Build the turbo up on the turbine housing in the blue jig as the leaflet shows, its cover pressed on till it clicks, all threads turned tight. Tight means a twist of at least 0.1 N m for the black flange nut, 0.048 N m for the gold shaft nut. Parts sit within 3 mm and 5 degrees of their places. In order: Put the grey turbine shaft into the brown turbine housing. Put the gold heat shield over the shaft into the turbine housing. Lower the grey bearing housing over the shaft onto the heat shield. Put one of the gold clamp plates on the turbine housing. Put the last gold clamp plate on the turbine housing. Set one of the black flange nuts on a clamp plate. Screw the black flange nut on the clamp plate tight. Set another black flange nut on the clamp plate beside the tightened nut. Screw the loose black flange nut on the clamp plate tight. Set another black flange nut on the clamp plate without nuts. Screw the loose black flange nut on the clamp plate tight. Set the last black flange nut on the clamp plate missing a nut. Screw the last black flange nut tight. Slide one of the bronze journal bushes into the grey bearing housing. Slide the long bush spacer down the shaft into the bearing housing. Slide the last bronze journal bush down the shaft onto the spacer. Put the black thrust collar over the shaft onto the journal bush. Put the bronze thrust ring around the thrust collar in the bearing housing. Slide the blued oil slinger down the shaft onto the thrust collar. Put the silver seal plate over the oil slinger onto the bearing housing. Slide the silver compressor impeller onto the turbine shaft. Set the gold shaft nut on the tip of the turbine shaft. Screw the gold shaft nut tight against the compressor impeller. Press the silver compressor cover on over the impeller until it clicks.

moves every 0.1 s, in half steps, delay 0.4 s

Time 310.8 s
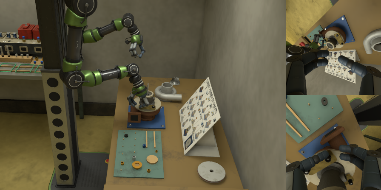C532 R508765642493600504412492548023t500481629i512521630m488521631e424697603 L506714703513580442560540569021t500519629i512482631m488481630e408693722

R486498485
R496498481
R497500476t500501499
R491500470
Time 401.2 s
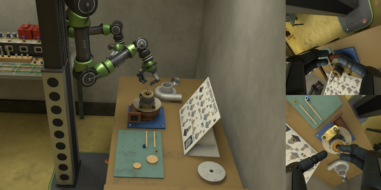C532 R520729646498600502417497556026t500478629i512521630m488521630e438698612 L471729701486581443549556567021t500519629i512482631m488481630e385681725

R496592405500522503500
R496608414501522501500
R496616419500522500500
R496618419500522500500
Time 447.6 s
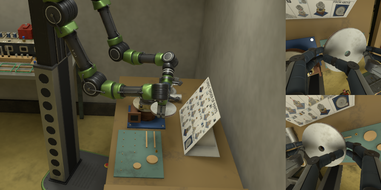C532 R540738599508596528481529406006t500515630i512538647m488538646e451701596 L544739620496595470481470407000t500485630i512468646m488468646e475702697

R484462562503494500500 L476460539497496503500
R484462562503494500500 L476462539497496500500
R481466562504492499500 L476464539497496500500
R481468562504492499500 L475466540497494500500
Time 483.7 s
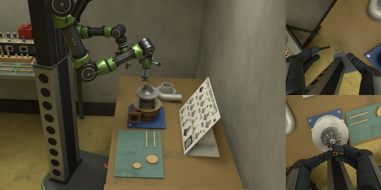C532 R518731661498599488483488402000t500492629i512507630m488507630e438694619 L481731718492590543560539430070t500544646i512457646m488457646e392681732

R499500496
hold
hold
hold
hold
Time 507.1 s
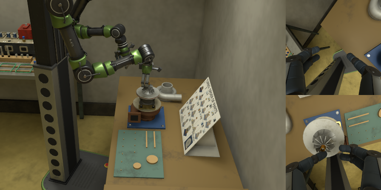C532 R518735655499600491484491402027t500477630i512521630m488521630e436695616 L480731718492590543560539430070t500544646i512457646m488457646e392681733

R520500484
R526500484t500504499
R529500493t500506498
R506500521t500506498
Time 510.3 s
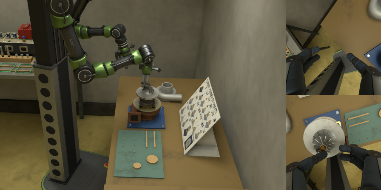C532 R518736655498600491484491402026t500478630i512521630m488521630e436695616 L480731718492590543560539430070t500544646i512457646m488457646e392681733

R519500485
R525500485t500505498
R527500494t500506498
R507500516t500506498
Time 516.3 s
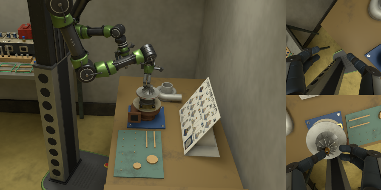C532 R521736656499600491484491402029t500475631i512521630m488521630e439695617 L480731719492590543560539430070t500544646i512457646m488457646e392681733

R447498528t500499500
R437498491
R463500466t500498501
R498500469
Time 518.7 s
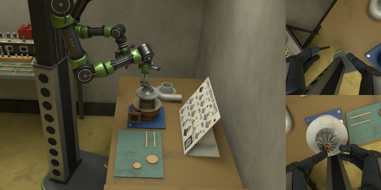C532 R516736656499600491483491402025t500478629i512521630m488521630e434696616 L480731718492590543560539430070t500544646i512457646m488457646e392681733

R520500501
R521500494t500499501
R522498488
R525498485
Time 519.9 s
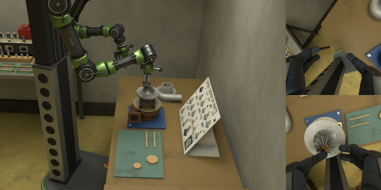C532 R520736655498600491486491401025t500478629i512521630m488521630e440694617 L479731718493590543560538430070t500544646i512457646m488457646e393681733

Rt500500499
hold
hold
R501502499
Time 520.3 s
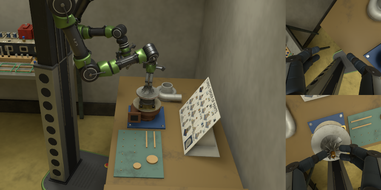C532 R524736659498600491484491402026t500478630i512521630m488521630e440694618 L482731718492590543560539430070t500544646i512457646m488457646e393681733

R501502499
hold
hold
hold
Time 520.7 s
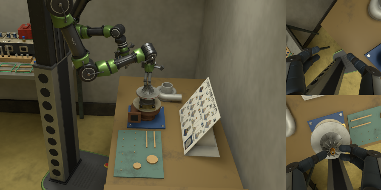C532 R522735659499600491483491402026t500478629i512521630m488521630e440694619 L480731718492590543560539430070t500544646i512457646m488457646e392681733

R496498498500494500500t500503500i500497500m500497500
R497500500500484500500t500502500i500499500m500499500
R497500500500470500500t500503500i500498500m500498500
R496498498500456500500
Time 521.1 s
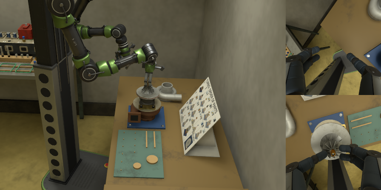C532 R522736659499600491483491402026t500478629i512521630m488521630e440694618 L481731718492590543560539430070t500544646i512457646m488457646e392681733

R493498498500446500500t500499500i500500501m500500501
R493498498500442500500t500502499i500498499m500498499
R493498498500440500500t500500501i500499500m500499500
R493496498501440501500
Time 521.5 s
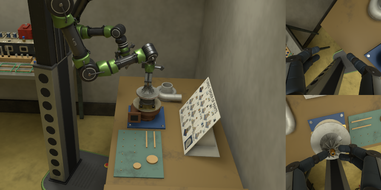C532 R522736659499600491491491401022t500480629i512519630m488519630e441694619 L481731718492590543560539430070t500544646i512457646m488457646e392681733

R493498498501442501500
R494498500500448500500
R494500500500460500500
R494500500500472500500t500500499
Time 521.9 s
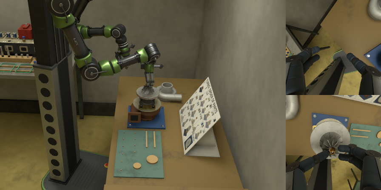C532 R521736659503600491524491403020t500481629i512518630m488518630e443693619 L481731718492590543560539430070t500544646i512457646m488457646e392681733

R497498500500484500500
hold
hold
hold
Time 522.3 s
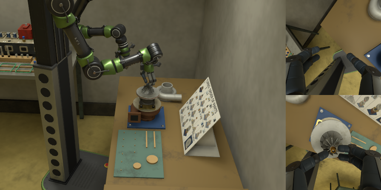C532 R521736659505600493553491416020t500480630i512518631m488518630e446692620 L481731718492590543560539430070t500544646i512457646m488457646e392681733

Rt500504500i500496500m500496500
Ri500495500m500495500
Rt500504500i500495500
Rt500504500i500495500m500495500
Rt500504500i500495500m500495500
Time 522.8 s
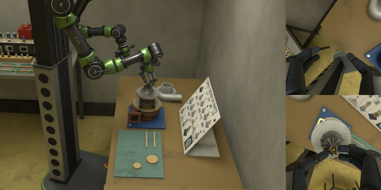C532 R520736659506600493559491420020t500481629i512518631m488518630e447691621 L481731718492590543560539430070t500544646i512457646m488457646e392681733

Rt500504500i500495500m500495500
Rt500504500i500500499m500495500
Rt500504500i500501500m500495500
Rt500499500i500499500m500498500
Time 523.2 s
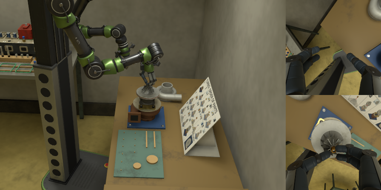C532 R521736659506600493559491420009t500486629i512512631m488512630e447691621 L481731718492590543560539430070t500544646i512457646m488457646e392681733

Rt500501499i500496499m500500499
Rm500500499
hold
Rt500502499
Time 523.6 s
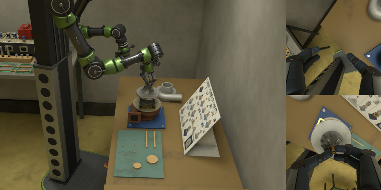C532 R521736659506600493559491420002t500490629i512511631m488507631e447691621 L481731718492590543560539430070t500544646i512457646m488457646e392681733

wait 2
R496504498t500504498i500496498m500499499
R496506498t500505498i500495498m500498499
R494508500500504500500
R494508500500510500500t500505497i500493497m500497499
R494508500500520500500t500506497i500492496m500497499
R494506500500530500500t500506496i500490495m500497498
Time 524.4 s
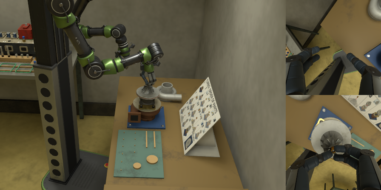C532 R521736659506600493559491420001t500490629i512510631m488506629e447691621 L481731718492590543560539430070t500544646i512457646m488457646e392681733

R494506500501536501500t500507496i500489494m500497498
R494504500501538501500t500507496i500488493m500497498
R494504500501528501500t500507496i500487493m500497498
hold
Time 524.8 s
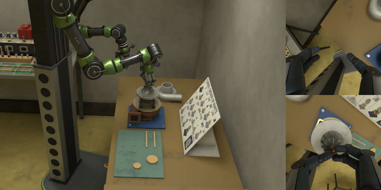C532 R520737660506600493553491416000t500491628i512511631m488503628e446692621 L481731718492590543560539430070t500544646i512457646m488457646e392681733

R494506497
hold
R494506497499500501500
hold
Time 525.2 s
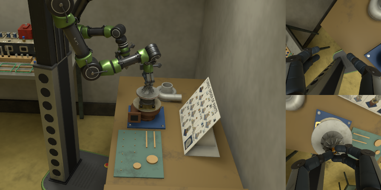C532 R520736660504600492536491407000t500492626i512511631m488501627e444693620 L481731718492590543560539430070t500544646i512457646m488457646e392681733

Rt500506498i500486492
R494506497501502501500
R494506497501514501500
R494506497501528501500
R493506498499538501500
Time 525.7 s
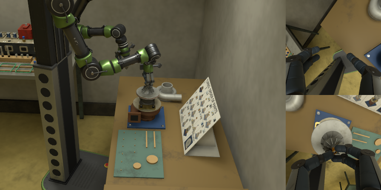C532 R520737660504600492535491407000t500492626i512511631m488501627e444693620 L481731718492590543560539430070t500544646i512457646m488457646e392681733

R494506500499538501500
R493504498499528501500
hold
Rt500509494i500492496m500497499
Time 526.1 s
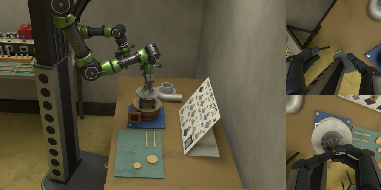C532 R520737660503600492529491405000t500492627i512511631m488501627e443693619 L481731718492590543560539430070t500544646i512457646m488457646e392681733

hold
hold
Rt500506496i500494497m500499500
R494498497t500498500i500501500m500507502
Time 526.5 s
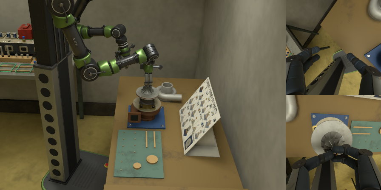C532 R520737660501600491512491401000t500493627i512506629m488501627e441694619 L481731718492590543560539430070t500544646i512457646m488457646e392681733

R493496496t500490502i500509501m500515503
R494492497t500487503i500512502m500517504
R494492497t500488503i500512501m500516503
Rt500494502i500509501m500508502
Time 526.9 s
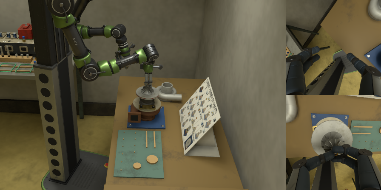C532 R520737660501600491512491401000t500494626i512506629m488500627e441694619 L481731718492590543560539430070t500544646i512457646m488457646e392681733

Ri500503500m500503500
hold
R499498499i500498500m500499500
hold
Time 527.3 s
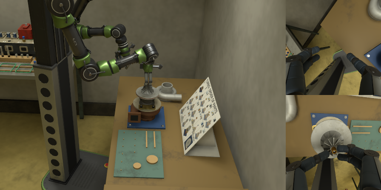C532 R520736660501600491511491401019t500481629i512517631m488518631e441694619 L481731718492590543560539430070t500544646i512457646m488457646e392681733

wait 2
R497498500501492499500
R497498500501482499500
R497498497500464500500
R499498496500450500500
R497498494500440500500
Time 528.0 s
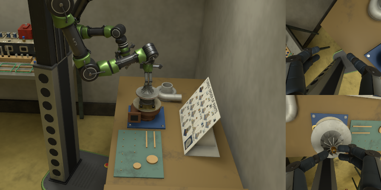C532 R520736660501600491512491401021t500480630i512518631m488518631e441694619 L481731718492590543560539430070t500544646i512457646m488457646e392681733

R497500494500440500500
R497500497500452500500
R497500497500466500500
hold
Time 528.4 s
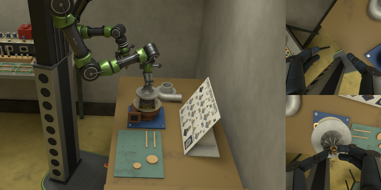C532 R520736660503600491529491405021t500480630i512518631m488518631e443693619 L481731718492590543560539430070t500544646i512457646m488457646e392681733

R496498498500492500500
hold
hold
hold
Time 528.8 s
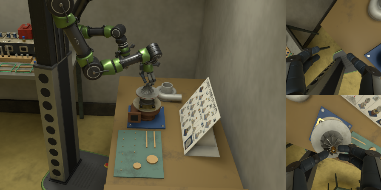C532 R520736659506600493556491418021t500480630i512518631m488518631e446692620 L481731718492590543560539430070t500544646i512457646m488457646e392681733

Rt500505500i500496500m500496500
Ri500495500m500495500
Rt500506500i500495500m500495500
Rt500506500i500495500m500495500
Rt500505500i500495500m500495500
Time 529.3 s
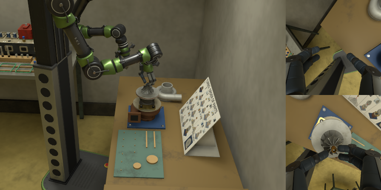C532 R519736659506600493559491420020t500480630i512518631m488518631e446692620 L481731718492590543560539430070t500544646i512457646m488457646e392681733

Rt500506500i500498500m500495500
Rt500506500i500501500m500495500
Rt500500499m500495500
Rt500501499i500497499m500499500
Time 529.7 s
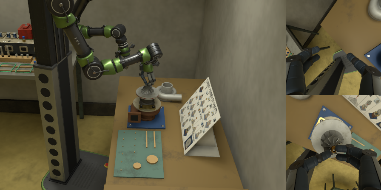C532 R519736659506600493559491420007t500488630i512512631m488512631e446692620 L481731718492590543560539430070t500544646i512457646m488457646e392681733

R499500499t500503498i500495498m500499499
Rt500505497i500494497m500499498
Rt500505497
Rt500503498i500495498
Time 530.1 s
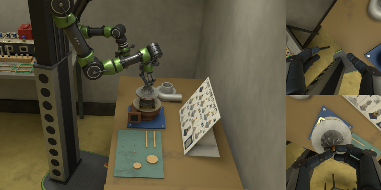C532 R519736659506600493559491420002t500491630i512513631m488507631e446692620 L481731718492590543560539430070t500544646i512457646m488457646e392681733

Rt500502499i500496498m500501500
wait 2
R497502500t500504498i500494497m500499499
R499506501t500505497i500493497m500498499
R499508501500504500500
R499508501500508500500m500498499
R499508501500518500500t500506497i500491496m500498499
R499506501500524503500i500490495m500497499
R499504501501530501500t500507496i500489494m500497498
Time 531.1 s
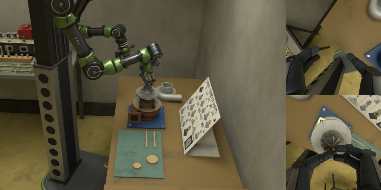C532 R520736659506600493559491420000t500492629i512512631m488506629e446692621 L481731718492590543560539430070t500544646i512457646m488457646e392681733

R497504500501530501500t500508495i500488493m500496498
R499504499500522500500t500509495i500487493m500496498
hold
hold
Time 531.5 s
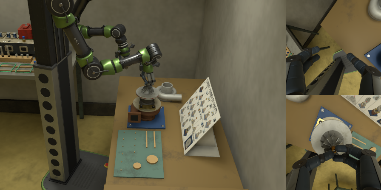C532 R520737660505600493552491415000t500493628i512513631m488504628e445692620 L480731718492590543560539430070t500544646i512457646m488457646e392681733

R500504500500502500500
hold
hold
R500504500500514500500
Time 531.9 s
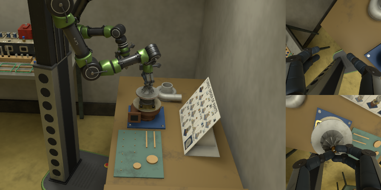C532 R520737660504600492540491409000t500494628i512512631m488502627e444693620 L480731718492590543560539430070t500544646i512457646m488457646e392681733

R500504500500528500500
R500504500500538500500t500508496i500486492
R500504500500540500500
R501504501500528500500
Rt500509494i500489495
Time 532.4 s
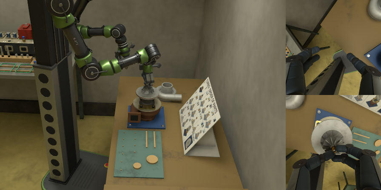C532 R519737660504600492536491407000t500494628i512513631m488502627e444693620 L480731718492590543560539430070t500544646i512457646m488457646e392681733

hold
hold
R501502501499514501500
R501502501499528501500
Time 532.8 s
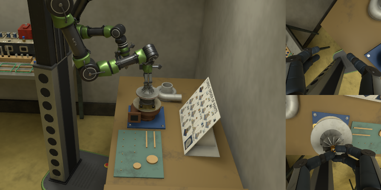C532 R519737660502600492517492402000t500495627i512511630m488502627e441694619 L480731718492590543560539430070t500544646i512457646m488457646e392681733

R501502501500538500500
R501502501500538500500
R501502501500528500500
hold
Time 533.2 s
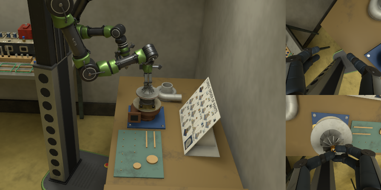C532 R519737660501600491512491401000t500495627i512511630m488502627e441694619 L480731718492590543560539430070t500544646i512457646m488457646e392681733

hold
hold
Rt500507496m500496498
R501498501t500502498i500495498m500500499
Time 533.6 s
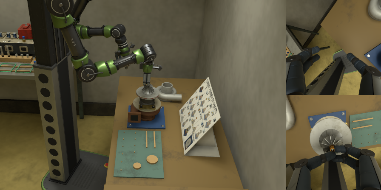C532 R519737660500600491493491401000t500497626i512510630m488503628e439694618 L480731718492590543560539430070t500544646i512457646m488457646e392681733

R501496501t500491502i500503500m500509502
R501494501t500484503i500508501m500514503
R501492501t500484503i500509501m500513503
Rt500486503i500508501
Rt500495501i500504500
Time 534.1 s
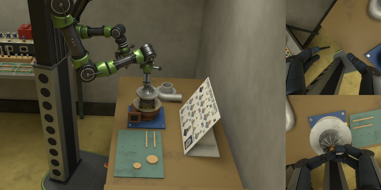C532 R519737660500600491492491401000t500497626i512509630m488503628e438695618 L480731718492590543560539430070t500544646i512457646m488457646e392681733

Rt500499500i500501500
Rt500502500m500501500
R499498499
Rt500501500
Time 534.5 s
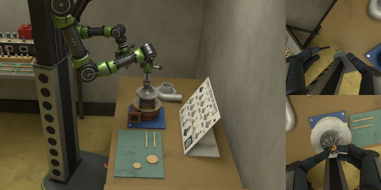C532 R520736660499600491492491401019t500481629i512517631m488516631e439694618 L481731718492590543560539430070t500544646i512457646m488457646e392681733

hold
hold
R497498500500492500500
R497498500500482500500
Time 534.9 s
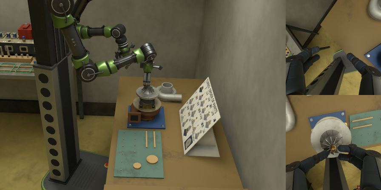C532 R520736660499600491492491401021t500480630i512519631m488518631e439694618 L481731718492590543560539430070t500544646i512457646m488457646e392681733

R499498499500464500500
R499498496500450500500
R499498496500438500500
R500498497500434500500
R500500497500434500500
